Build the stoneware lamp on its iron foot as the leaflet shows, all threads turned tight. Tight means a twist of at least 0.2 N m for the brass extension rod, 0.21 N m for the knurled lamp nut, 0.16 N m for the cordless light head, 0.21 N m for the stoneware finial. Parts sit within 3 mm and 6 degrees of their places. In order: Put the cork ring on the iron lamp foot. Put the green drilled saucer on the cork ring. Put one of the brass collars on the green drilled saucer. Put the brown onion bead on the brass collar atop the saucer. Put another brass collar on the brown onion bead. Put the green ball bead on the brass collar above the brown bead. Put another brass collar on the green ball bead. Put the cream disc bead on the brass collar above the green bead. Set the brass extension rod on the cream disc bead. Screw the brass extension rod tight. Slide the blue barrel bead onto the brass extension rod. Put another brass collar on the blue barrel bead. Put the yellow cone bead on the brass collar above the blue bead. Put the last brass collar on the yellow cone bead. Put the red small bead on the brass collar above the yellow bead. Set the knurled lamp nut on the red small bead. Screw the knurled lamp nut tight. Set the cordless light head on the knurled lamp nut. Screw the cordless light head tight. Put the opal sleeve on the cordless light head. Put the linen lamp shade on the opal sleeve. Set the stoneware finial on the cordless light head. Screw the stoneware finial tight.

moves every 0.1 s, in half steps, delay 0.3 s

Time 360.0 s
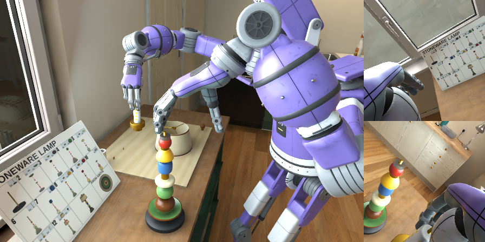C527 R467590458500600500500500400016t515530624i524562625m505561625r490543556e512548538 L509563366500600500600500491096t515512623i521394624m504394625r487393622e579569342

R538446416500466500500e486474414
R539454414500466500500e489482409
R542468409500466500500t500515496i498492498e493486402
R538482416500470500500e499488408
R532488431500476500500
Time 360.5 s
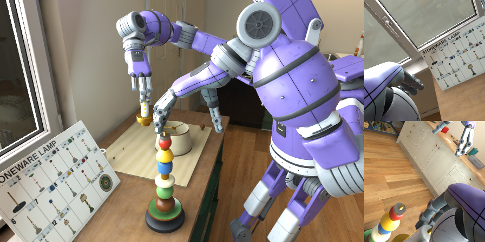C527 R477574436500600500532500405016t515530624i524562625m505561625r490543556e507540517 L509563366499600500600501491096t515512623i521394624m504394625r487393622e579569342

R521496454500484500500
R508500482
hold
hold
hold
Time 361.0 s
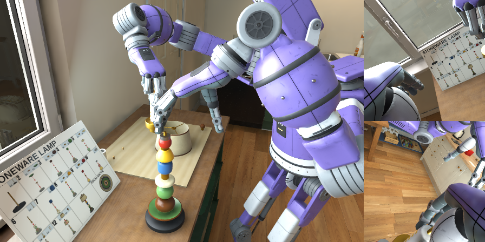C527 R487569416500600501555500417016t515530624i523562625m505561625r490543556e507538495 L509563366499600500600501491096t515512623i521394624m504394625r487393622e579569342

R517502511
R530504521501500498500
R533504523
R525506516500500496500
R516510509
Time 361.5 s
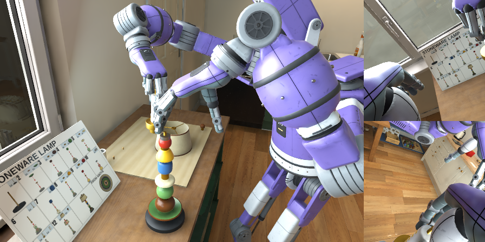C527 R488569416500600501555501417016t515530624i523562625m505561625r490543556e507538496 L509563366500600500600501491096t515512623i521394624m504394625r487393622e579569342

R503514502
R498516499e500498500
R498516499
hold
Ri499492497m501493497
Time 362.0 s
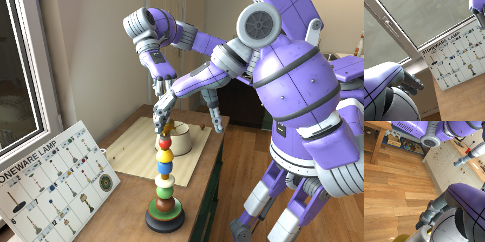C527 R494572420502600501555500417016t515530624i523562625m505561625r490543556e506539503 L509563366499600500600501491096t515512623i521394624m504394625r487393622e579569342

hold
hold
R499502502502544501500
R499504502502588501500
R498502503500602500500e529444571
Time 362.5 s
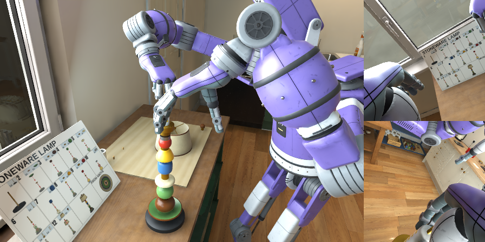C527 R493574420502600501555500417016t515530624i524561625m506561625r490543556e506539503 L509563366500600500600500491096t515512623i521394624m504394625r487393622e579569342

R499502502498600499500
R499504502497602501500
R499502502499598502500e559404492
R499502502500596500500t504516495m499491497
R499504502500598500500e554426452
